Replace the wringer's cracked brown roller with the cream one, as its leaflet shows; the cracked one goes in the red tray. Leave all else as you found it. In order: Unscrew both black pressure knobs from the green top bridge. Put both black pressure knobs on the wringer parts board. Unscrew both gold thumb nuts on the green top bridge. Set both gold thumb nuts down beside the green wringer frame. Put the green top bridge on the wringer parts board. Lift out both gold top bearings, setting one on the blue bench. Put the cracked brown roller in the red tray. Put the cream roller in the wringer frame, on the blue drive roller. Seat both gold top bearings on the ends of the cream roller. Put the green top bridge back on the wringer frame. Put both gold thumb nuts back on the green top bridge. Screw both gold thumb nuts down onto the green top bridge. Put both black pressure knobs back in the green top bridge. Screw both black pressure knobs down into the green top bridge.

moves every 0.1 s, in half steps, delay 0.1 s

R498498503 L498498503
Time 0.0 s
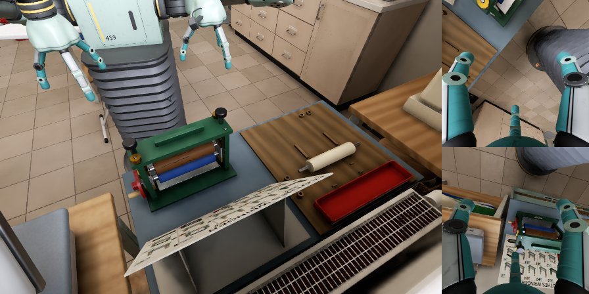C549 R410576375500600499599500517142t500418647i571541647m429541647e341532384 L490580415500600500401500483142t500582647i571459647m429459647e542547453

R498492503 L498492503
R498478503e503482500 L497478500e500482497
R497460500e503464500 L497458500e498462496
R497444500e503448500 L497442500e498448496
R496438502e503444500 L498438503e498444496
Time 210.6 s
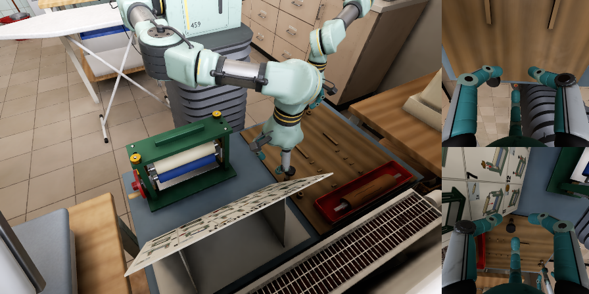C549 R540619348499600500482500598052t500466647i529517646m471517646e475555369 L577634425500600500454499411052t500534647i529483647m470483647e615549481

B500500534
B500500518
hold
hold
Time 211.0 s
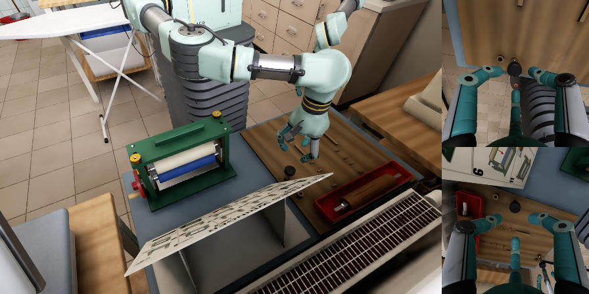C549 R552619354499600500473500596052t500466647i529517646m471517646e483555369 L581634434500600499462499407052t500534647i529483647m470483647e615549490

hold
hold
hold
R496512502
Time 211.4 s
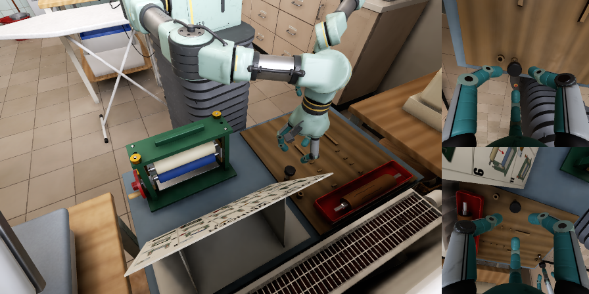C549 R552619354499600500473500596052t500466647i529517646m471517646e483555369 L581634434500600500462500407052t500534647i529483647m470483647e615549490

R494530501
R494552501
R496562499 L498498499
R496560502498500499500
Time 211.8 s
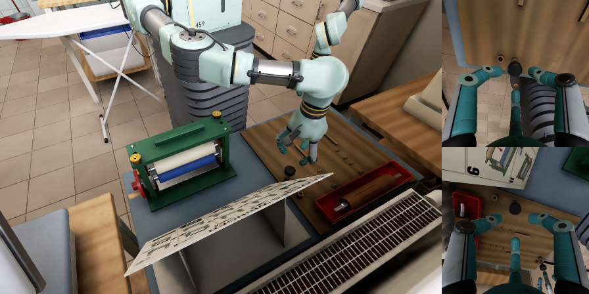C549 R551625354499600500474499596052t500466647i529517646m471517646e483560370 L581634434500600500462500407052t500534647i529483647m470483647e615549490

R496546502
R498526503
R496510502
hold
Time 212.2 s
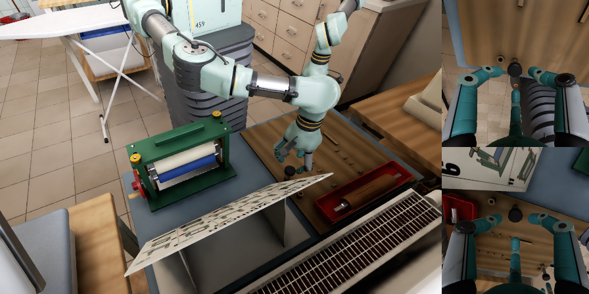C549 R551633354500600500473500596052t500466647i529517646m471517646e483564370 L582634434500600500462500407052t500534647i529483647m470483647e615549490

hold
hold
R496514502 L499512502
R494530501501500498500 L500530500501500498500
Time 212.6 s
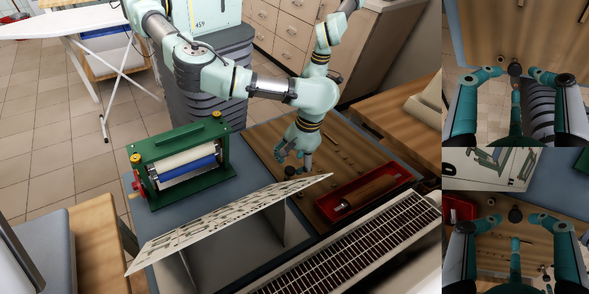C549 R551633354500600500473500596052t500466647i529517646m471517646e483565370 L582634434500600500462500407052t500534647i529483647m470483647e615549490

R494544501 L499544502
R494544501 L498544499
R496538502 L497536500
R496528502 L499526502
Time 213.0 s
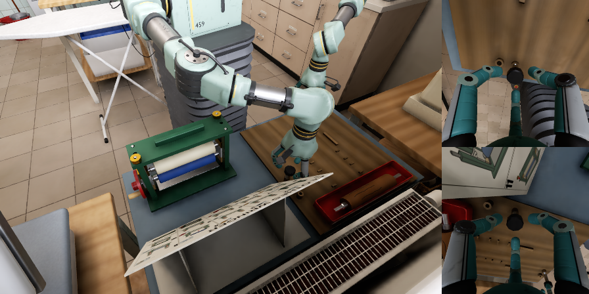C549 R551641354500600500473500596052t500466647i529517646m471517646e483569371 L582642434500600500462500407052t500534647i529483647m470483647e615554488

L498516503
hold
hold
hold
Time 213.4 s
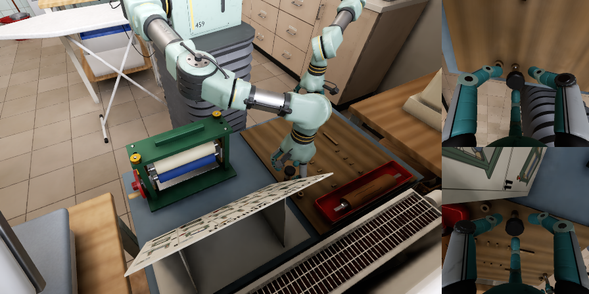C549 R551643354500600500473500596052t500466647i529517646m471517646e483571372 L582644434500600500462500407052t500534647i529483647m470483647e615555488

Rt500504500i497498500m503498500 Lt500496500i496502500m504502500
Rt500512500i490494500m510494500 Lt500488500i489506500m511506500
Rt500512500 Lt500488500i489506500m511506500
Ri490495500m509494500 Lt500497499i498501499m503501499
Rt500504498i494497498m505497498 Lt500495498i493504497m508504497
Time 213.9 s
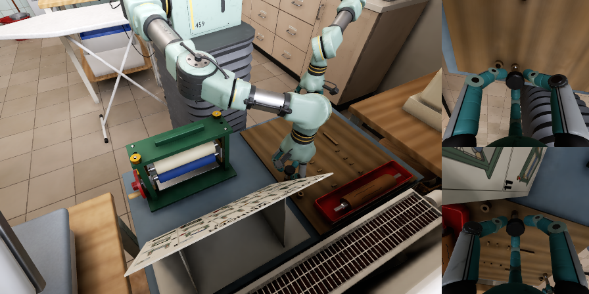C549 R551643354500600500473500596031t500477647i520512647m479512647e483571372 L582644434500600500462500407032t500523647i521488647m479488647e615555488

Rt500509496i490494495m511494495 Lt500489495i486508493m515508493
Rt500514494i484491491m517490491 Lt500483493i479512489m521512489
Rt500514494m517490491
L497496500
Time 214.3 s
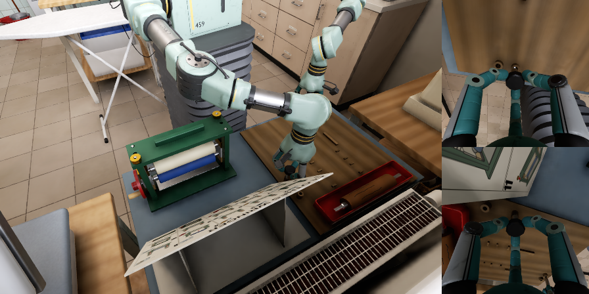C549 R551643354500600500473500596028t500478646i519511646m480512646e483571372 L582644434500600500462500407028t500521646i519489646m481489646e615555488

R496494502i484491492m517490491 L497492500t500486494
R496488502i484490491 L497488500
R496472502t500514493m518489490 L497474500
R496456502500498500500i483490491 L496460499500498500500
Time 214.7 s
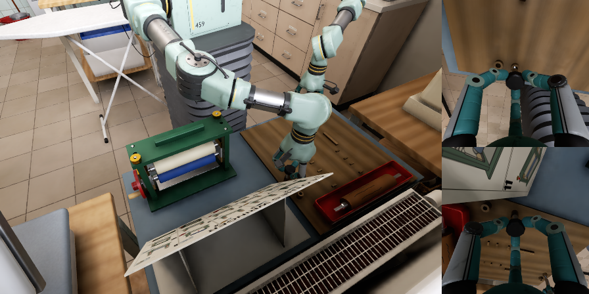C549 R551642354500600500473500596028t500478646i519510646m480512646e483570371 L582643434500600500462500407028t500521646i519489646m481489646e615554488

R496442502500492500500 L486444492500482500500
R489434501500480500500 L472436481500460500500
R463422499500456500500 L442432460500436500500
R429412493500430500500 L413434440500418500500
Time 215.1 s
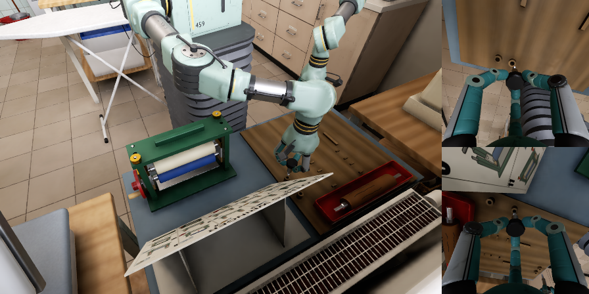C549 R549632354500600500463500593028t500479646i519511646m480512646e480563368 L578633431500600500480500402028t500521646i519489646m481489646e614550486

R392412489500412500500 L392436424500406500500
R365418488501404498500 L381436418500400500500e451494374
R350424487501400498500 L380436417500396500500
R346426489502400501500 L380434417500396500500
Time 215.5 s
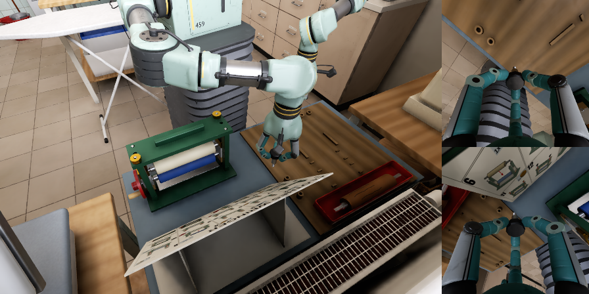C549 R529618352501600500421501561028t500479646i519511646m480512646e458551359 L560622417500600500536500407028t500521646i519489646m481489646e607549466

R346426489502400501500 L380434417500396500500
R348426490502400501500 L381434418500396500500
R346426489500398500500 L381434418500396500500
R346426489500398500500 L381436418500396500500
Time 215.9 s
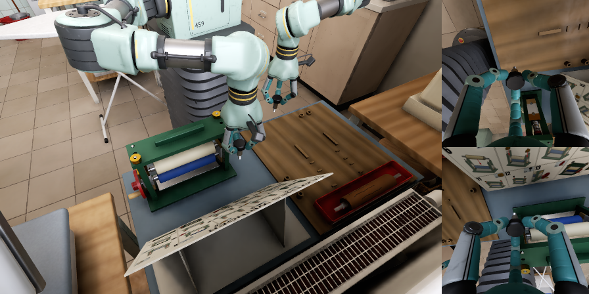C549 R504606349501600500400501506028t500479646i519511646m480512646e433540356 L539612403500600501583500444028t500521646i519489646m481489646e594548446

R347426488500398500500 L381436418498396499500
R349426489502400501500 L383434416497398500500
R349426489502400501500 L384434418497398500500
R351426490500400500500m518488490 L385434420499398502500
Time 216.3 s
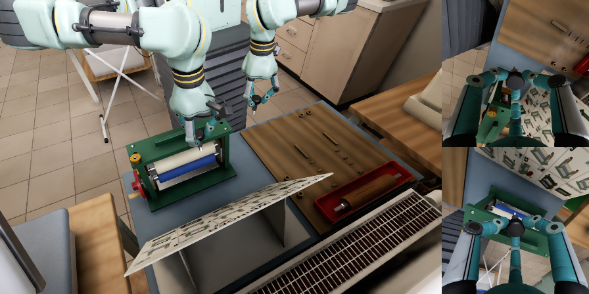C549 R477594347501600500414501449028t500479646i519511646m480512646e408532362 L519601388501600501600499502028t500521646i519489646m481489646e575545430

R351426490500398500500 L389438424500402500500
R353430490500398500500 L397442430498410499500
R363456490500392500500 L419454445498426499500
R382490492499390502500 L441466459497446500500
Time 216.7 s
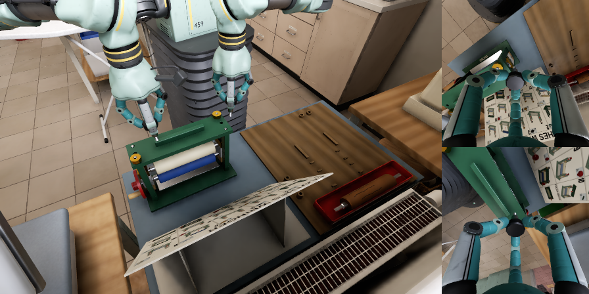C549 R452583345501600500458501409028t500478646i519511646m480511646e387529372 L501591375501600501585499553028t500521646i519489646m481489646e554540420

R420524496499404502500 L469478478497468500500
R456542498499428502500 L486490492m520510490
R484536501499458502500
hold
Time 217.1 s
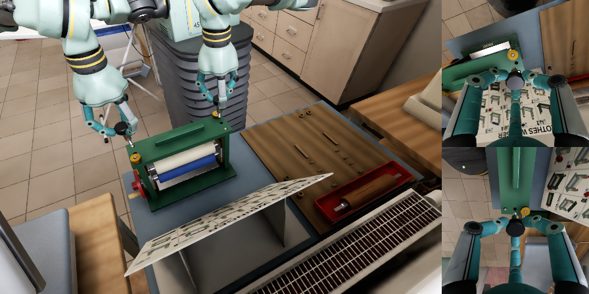C549 R442588344501600500503500400028t500478646i519511646m480511646e379534376 L497589372501600501576499564028t500521646i519489646m481489646e549539419

L502496504499500502500
hold
hold
L499498504
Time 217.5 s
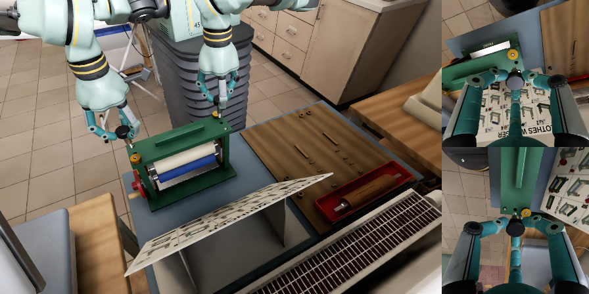C549 R441589344500600500506500400028t500478646i519511646m480511646e379534376 L497589372500600500576500564028t500521646i519489646m481489646e549539419

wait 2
R505496504
hold
R505496504
hold
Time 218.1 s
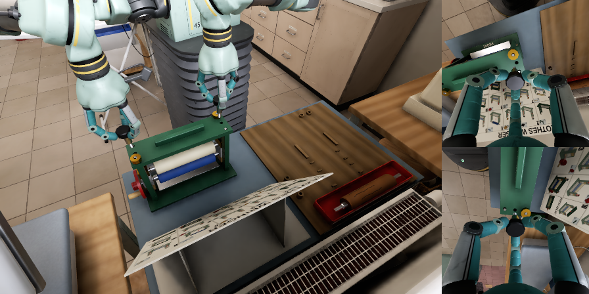C549 R442589344500600500506500400028t500478646i519511646m480511646e379534376 L497589372500600500576500564028t500521646i519489646m481489646e549540419

hold
Rt500514494m518487490
hold
R499498504 L502500504
R501508506496500502500 L505508506501500498500
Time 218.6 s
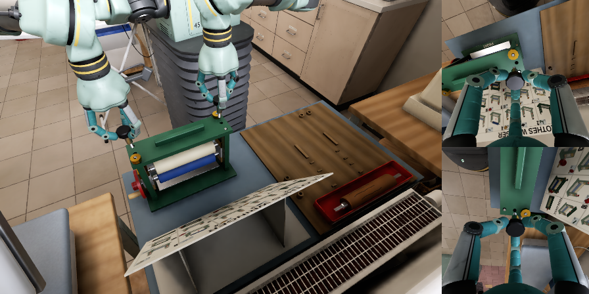C549 R442589344500600500506500400028t500478646i519510646m480511646e379534376 L497589372500600500577500564028t500521646i519489646m481489646e549540419

R499516507492500501500 L507518508502500497500
R499524507 L505524506
R501524506 L504524505
R499520504 L502522504
